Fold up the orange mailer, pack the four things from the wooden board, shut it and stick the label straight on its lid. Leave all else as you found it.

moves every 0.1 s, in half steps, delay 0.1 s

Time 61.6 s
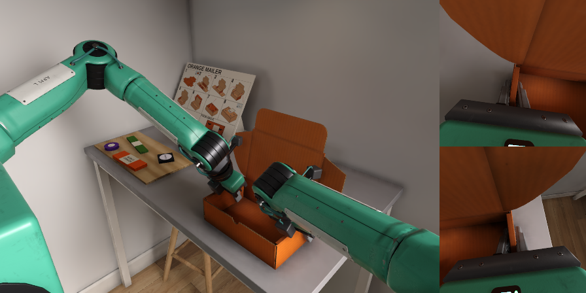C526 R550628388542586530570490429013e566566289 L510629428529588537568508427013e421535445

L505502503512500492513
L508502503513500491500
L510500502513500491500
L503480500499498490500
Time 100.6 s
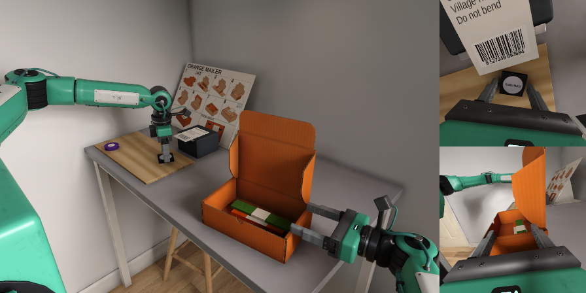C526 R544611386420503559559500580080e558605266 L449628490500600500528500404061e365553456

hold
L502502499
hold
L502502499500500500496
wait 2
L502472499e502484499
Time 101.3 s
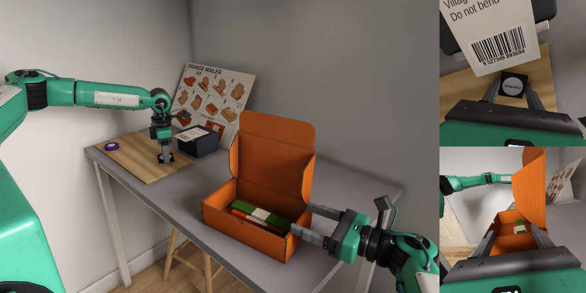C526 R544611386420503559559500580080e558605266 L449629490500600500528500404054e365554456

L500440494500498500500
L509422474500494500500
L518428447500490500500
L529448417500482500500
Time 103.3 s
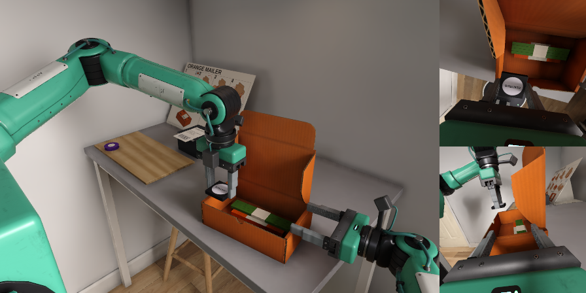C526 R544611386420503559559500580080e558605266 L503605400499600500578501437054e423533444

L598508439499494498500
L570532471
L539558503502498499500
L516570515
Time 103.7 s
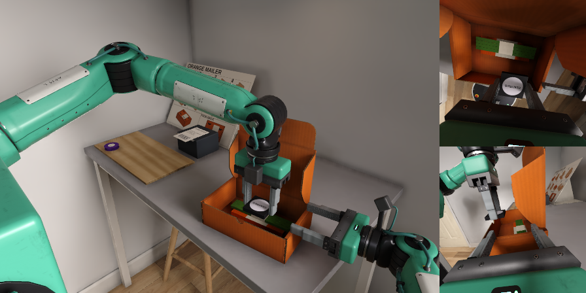C526 R544611386420503559559500580080e558605266 L523608388499600500581501441054e443536432

L503568510
L498566504
L498560501
L498546501
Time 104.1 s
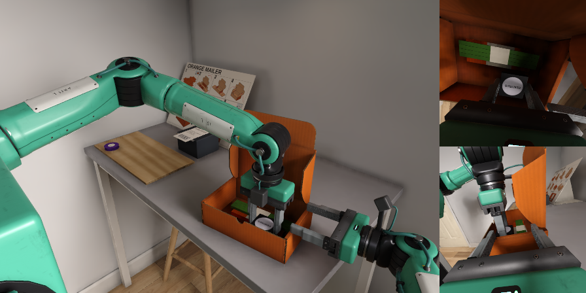C526 R544611386420503559559500580080e558605266 L525623390499600500581501441054e446544432

L498530501499500498513
L498514501
L498504501500500500500
hold
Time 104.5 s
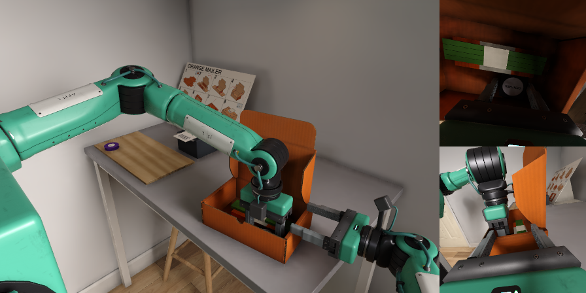C526 R544611386420503559559500580080e558605266 L525631390500600500581500441067e446548432

hold
hold
L498478501
L497452500
L499434498
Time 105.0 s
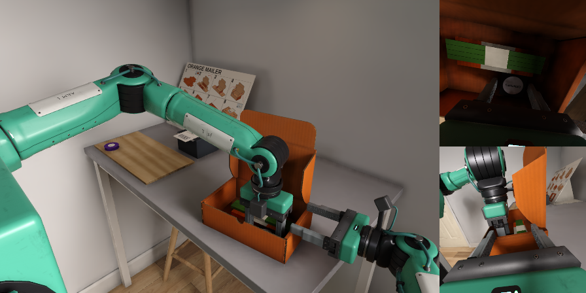C526 R544611386420503559559500580080e558605266 L525628390500600500581500441067e446548432

L495428497
L485418492
L469414492e473446505
L440440520
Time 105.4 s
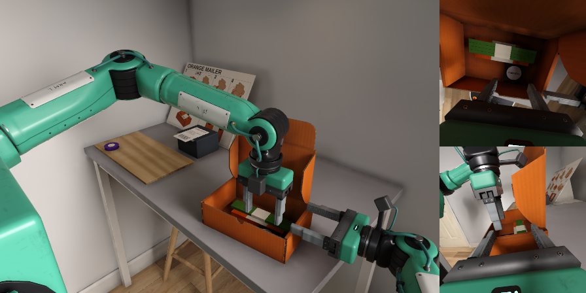C526 R544611386420503559559500580080e558605266 L523611389500600500581500441067e444539432

L412474552
L397494570498502501500
L395496572
L396498569
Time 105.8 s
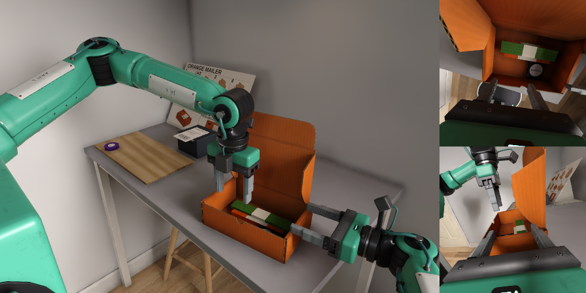C526 R544611386420503559559500580080e558605266 L507605398500600500580500441067e427533442

L396500569501502502500
L397500570501504502500e385506535
L398500575498504501500e383508527
L403500578
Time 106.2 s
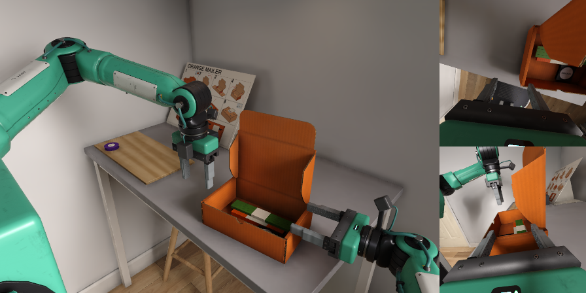C526 R544611386420503559559500580080e558605266 L482605415500600500579500439067e402533451

L407500582500502503503
L411502587501504502500
L415504592501504502500
L419504593501504502500e403522494
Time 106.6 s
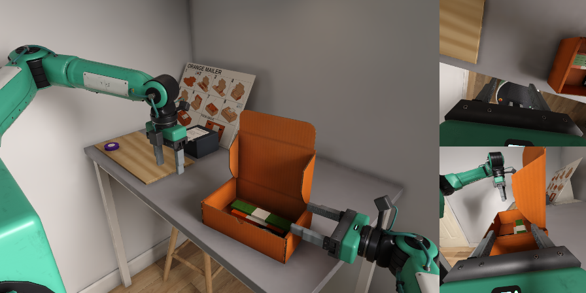C526 R544611386420503559559500580080e558605266 L465605431500600500578500437070e375538455

L421504592498504501503e411522489
L421502592500504500500e416524485
L421502592501504502500
L421502592
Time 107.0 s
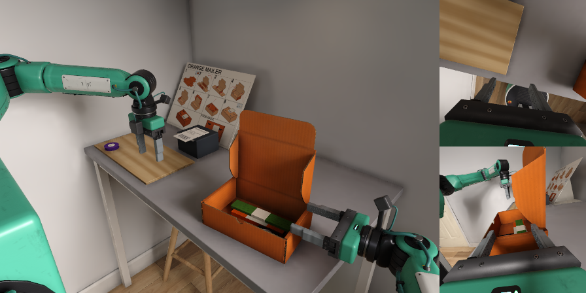C526 R544611386420503559559500580080e558605266 L445606454500600500576499435073e354543452

L421504592501504502503
L421502592
L421502592500504500500e455514481
L421502592500504500500
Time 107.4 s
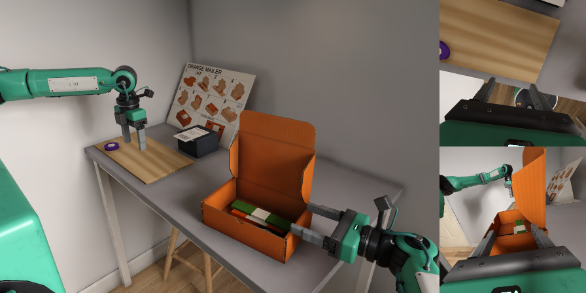C526 R544611386420503559559500580080e558605266 L427607475500600499574500433076e340549448

L421502592501504502503
L422502591501504502500
L422500591
L422500591501504502500
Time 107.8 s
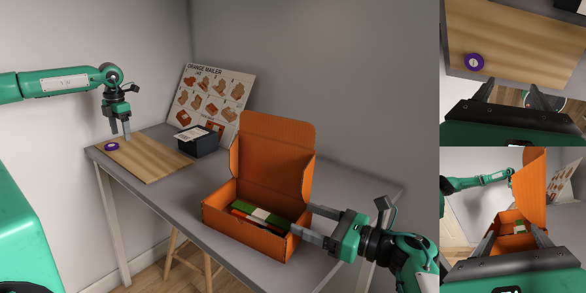C526 R544611386420503559559500580080e558605266 L409608495500600499572499430079e332553445

L424502589503504500503e500498500
L435500577503504500500
L452498560
L475498532
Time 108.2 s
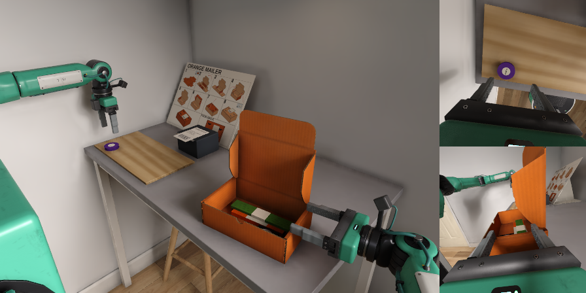C526 R544611386420503559559500580080e558605266 L393608513500600499570499428082e331553444

L495496510
hold
hold
L502530499
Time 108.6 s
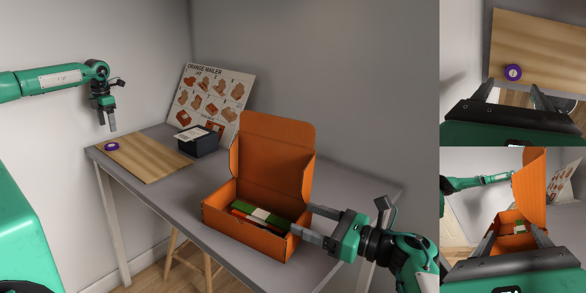C526 R544611386420503559559500580080e558605266 L391608516500600500570500428082e332553445

L502562496
L500576494
L500572494500500500494
L502556496
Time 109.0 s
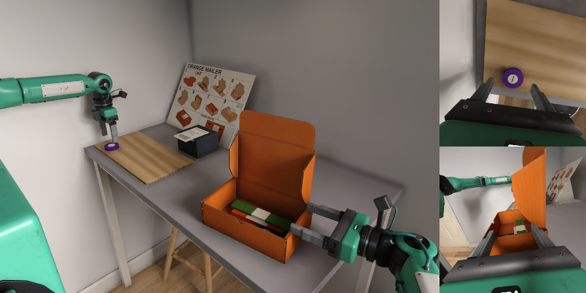C526 R544611386420503559559500580080e558605266 L391621516500600500570500428082e332555445

L503538497500500500486
L502520499
L500506497500500500490
L500500497
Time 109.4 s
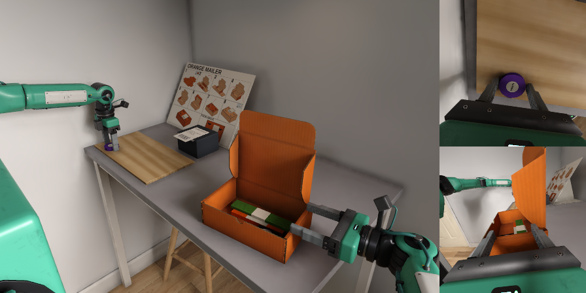C526 R544611386420503559559500580080e558605266 L391629515499600499570500428055e333557445

L502500499
hold
hold
L502470499
L502442496e496482495
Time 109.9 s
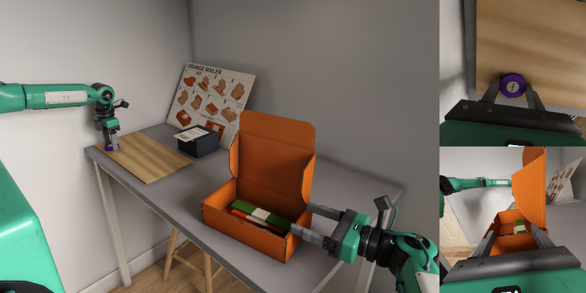C526 R544611386420503559559500580080e558605266 L392629515499600499570500428055e333557445

L514424480
L533426461500498500500
L554450437
L570476419500496500500
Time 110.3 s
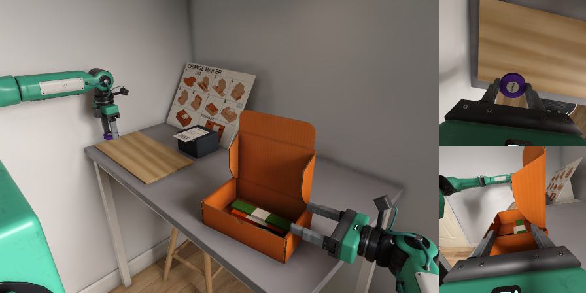C526 R544611386420503559559500580080e558605266 L396614510500600500570500429055e331554444

L578488409
L581490407500496500500
L582490405500496500500e523486512
L582492405500496500500e531480515
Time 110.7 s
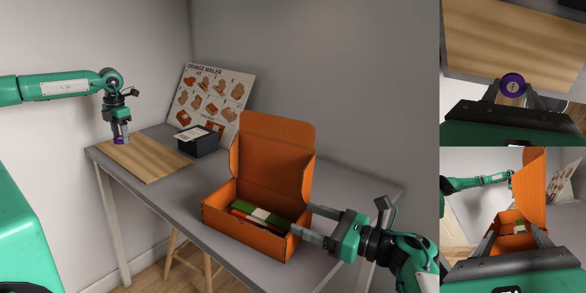C526 R544611386420503559559500580080e558605266 L413611490500600501572501431055e332554444

L581492407497496500500e540482519
L581492407497496500500e550480521
L582490405500496500500e552478521
L582490405e561476522
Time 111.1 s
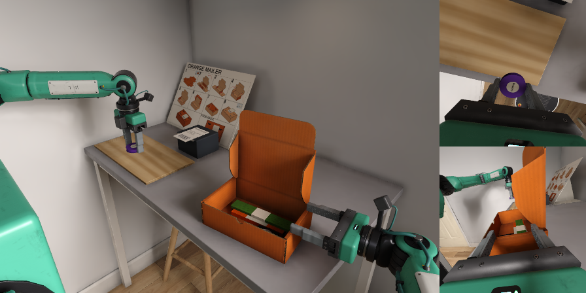C526 R544611386420503559559500580080e558605266 L430610470499600500574501433055e339550448

L579490405499496498500e568476521
L581490407499496498500e575474520
L581490407499496498500e587472518
L581492407500496500500
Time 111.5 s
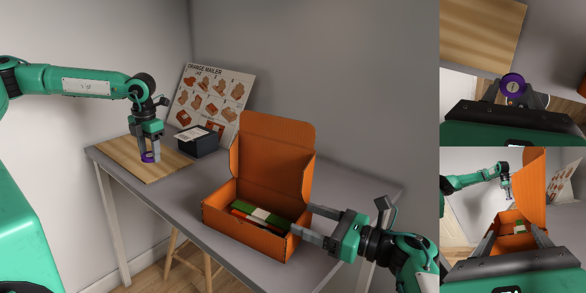C526 R544611386420503559559500580080e558605266 L448608450500600500576500435055e353544452

L581492407500496500500
L579492408499496498500
L583492410e608474500
L586492413500498500500e613472493
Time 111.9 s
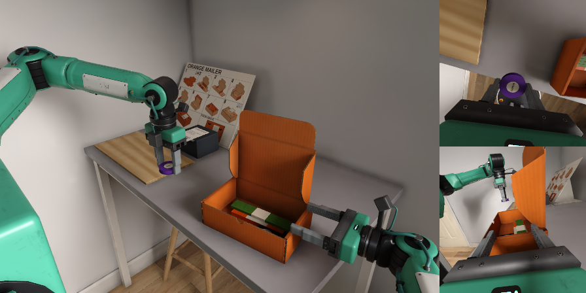C526 R544611386420503559559500580080e558605266 L466606430500600500578500438055e374539455

L591494419500496500500e619478485
L595496426499496498500e621488478
L599498431499496498500e618492472
L600500432e618496465
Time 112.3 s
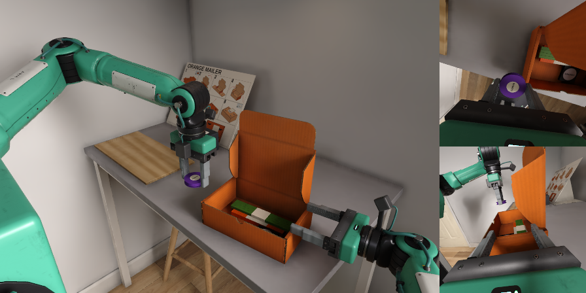C526 R544611386420503559559500580080e558605266 L486605413499600500580501440055e400533452

L598506439499498498500e609504461
L589516450
L558538479502498499500
L529558506
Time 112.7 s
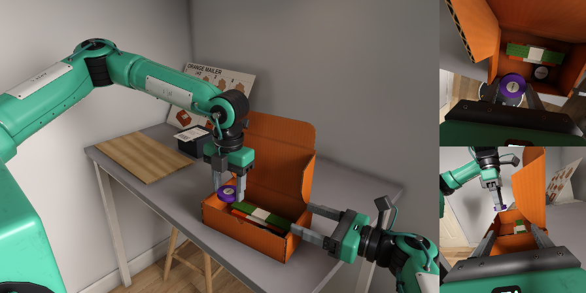C526 R544611386420503559559500580080e558605266 L506608400499600500581500441055e424534443

L509566513
L501566507
L498562501
L498558501
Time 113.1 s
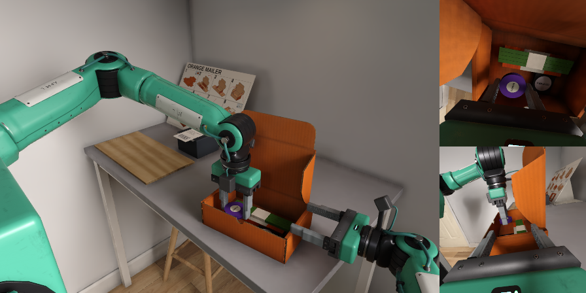C526 R544611386420503559559500580080e558605266 L508621402499600500581501441055e429541443

L498544501
L497528500500500500513
L500514500
hold
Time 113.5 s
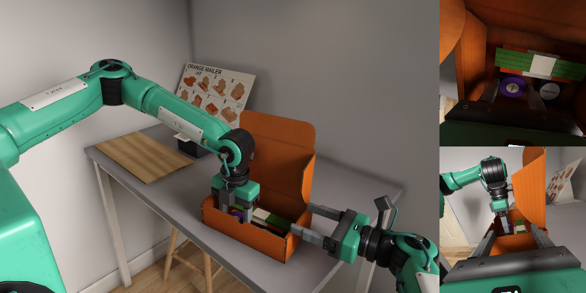C526 R544611386420503559559500580080e558605266 L508630402499600500581501441068e430546443

hold
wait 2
L498474501
L500446500500500500500
L500424500500504500500e489456496
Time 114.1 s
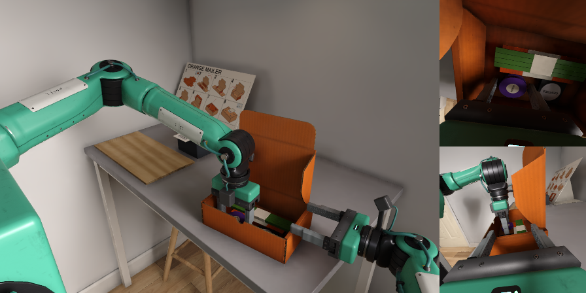C526 R544611386420503559559500580080e558605266 L508629402499600500581500441068e430546443

L499416498500514500503
L503414495500536500500
L505420490500558500500
R502518499 L506426489500570500500
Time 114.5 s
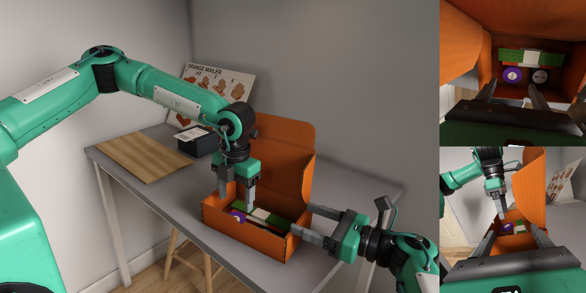C526 R544611386420503559559500580080e558605266 L509612401500600500572500431071e428537442

R504522499 L506430492500574503503
L510428494500574503500
L515424495500574500500
L523416502500572500500
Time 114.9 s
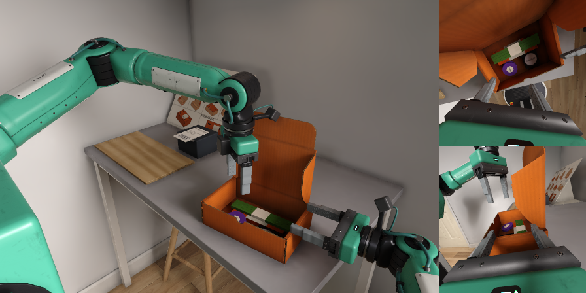C526 R544611386420503559559500580080e558606266 L510595399500600500525500403074e428533441

L529404509500572500504
L536392514498570501500
L541390520498566501500
L548404535500556500500e534470463
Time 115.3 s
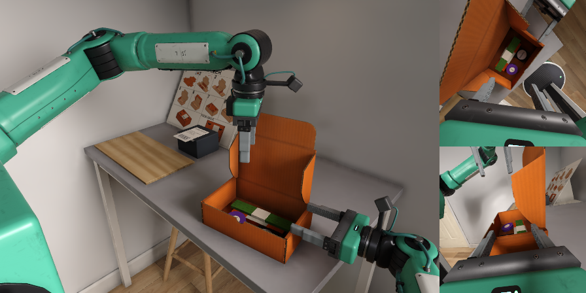C526 R544611386420502559559500580080e558606266 L517574401500600500472500404078e431527437

L555426548500546500500
L556468562501526502500
L556508571503508500493
L548544562
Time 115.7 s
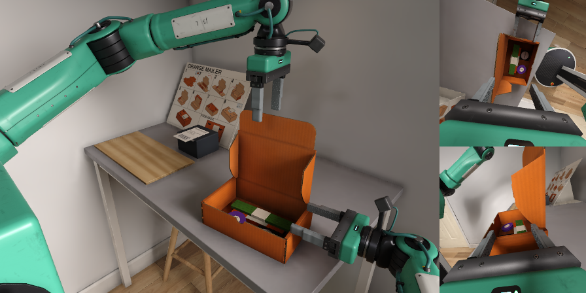C526 R544611386420502559559500580080e558606266 L528559411499600499442499419078e439523429

L538564547502500499491
L531570539
L527564535502500496479
L522540526508500485500
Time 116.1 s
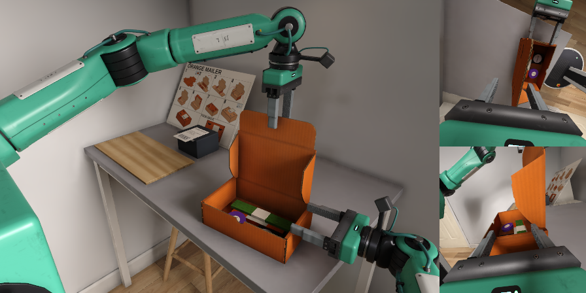C526 R544611386420502559559500580080e558606266 L537570422499600500441499419064e446531427

L514516519515500474480
L511504519521502466500
L511506522523504462494
L514510522524506458500
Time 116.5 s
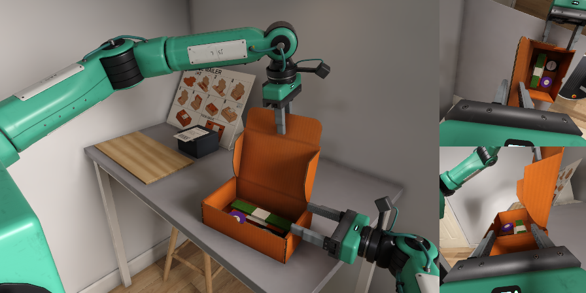C526 R544611386420502559559500581080e558606266 L541576426516598510442517421024e440532432

L515518524527508455490
L515524527530512453500
L515526527530512453500
L512528524532514454500
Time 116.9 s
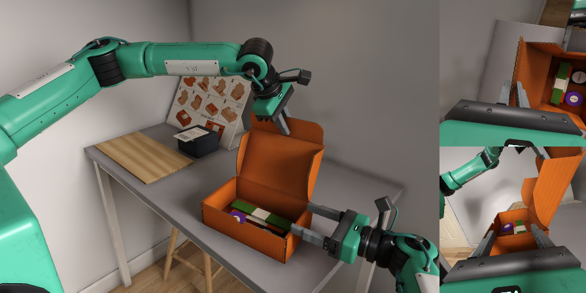C526 R544611386420502559559500581080e558606266 L544578431548584526449551431013e428534441

L512530524533518456500
L512532524534520457500
L513530521533518458500
L509526516528516465500
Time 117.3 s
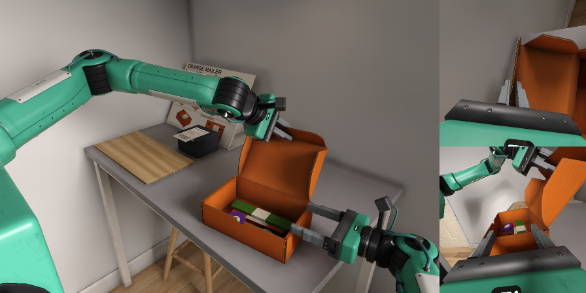C526 R544611386419502559559500581080e558606266 L547583435576555535463580453012e419542448

L506520513522512473500e483560514
L503512510513506484500e492534507
L501502504503500495509
L492486494492494509500
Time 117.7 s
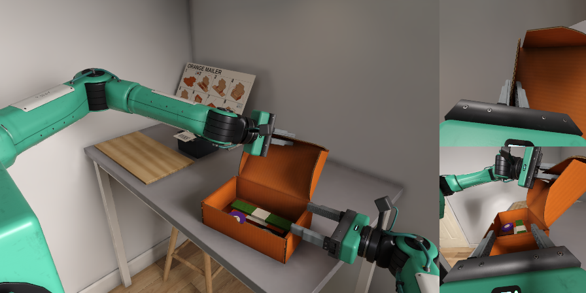C526 R544611386420502559559500581080e558606266 L549587437587534535477592469011e415553451

L484472482483490520523
L477456467475484529500
L469452458469480537517
L465464453470480545500
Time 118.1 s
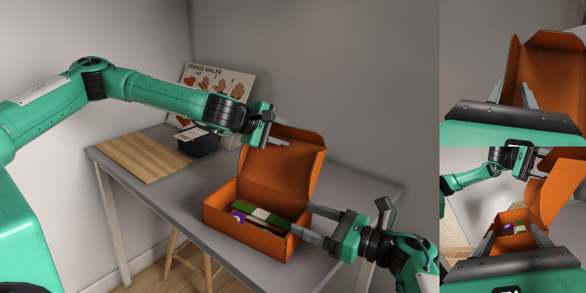C526 R544611386419502559559500581080e558606266 L546583434582544536470587460038e416543449

L465490456472482548518
L465512459475482551500e542460466
L465526462476482552518
L465532462478482551500
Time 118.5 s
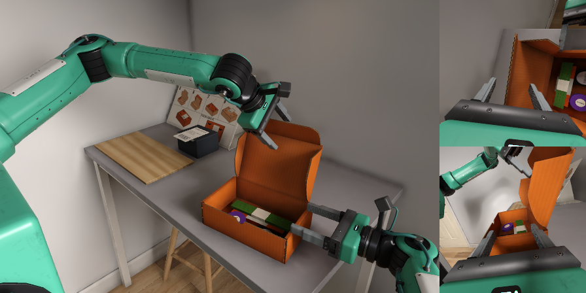C526 R544611386419502559559500581080e558606266 L538577424558575533453563438073e423530443

L464532465478484551509
L471522469471488546500
L478510474464494541503
L483512480465498533500
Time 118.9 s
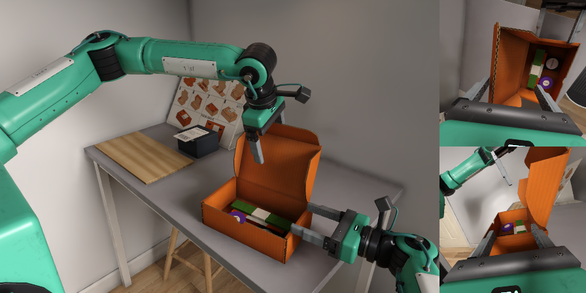C526 R544611386419502559559500581080e558606266 L530582416518596520443527422102e433529437

L491500489471500522500
L495496494484500512500
hold
hold
